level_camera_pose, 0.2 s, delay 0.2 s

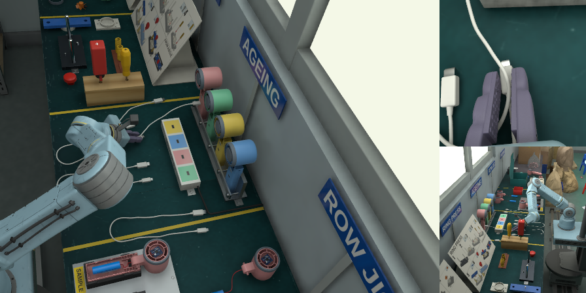R -98 1019 832, 70 55 46, 54 1 -84, 12. Base. Camera 1033, 13 77 63, 99 -16 0
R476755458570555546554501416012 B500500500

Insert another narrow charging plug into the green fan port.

R476755458570555546554501416021
